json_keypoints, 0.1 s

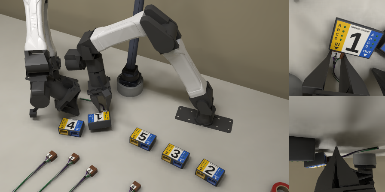R 202 -127 864, -31 65 -69, -82 -55 -15, 0. L 174 -32 880, 18 22 -96, 50 -86 -10, 22. Camera 942 326 1775, -69 -20 -69, -31 95 4
{"right": {"points": [239.3, -205.1, 947.1, 210.4, -121.3, 865.5, 194.0, -132.3, 862.5]}, "left": {"points": [152.5, -58.2, 995.1, 184.3, -50.5, 877.8, 163.2, -14.2, 882.0]}}

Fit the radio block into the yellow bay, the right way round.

{"right": {"points": [233.8, -203.2, 954.9, 204.4, -119.7, 873.2, 187.8, -130.6, 870.5]}, "left": {"points": [149.0, -41.5, 996.4, 174.5, -35.6, 878.2, 159.9, -7.2, 880.8]}}
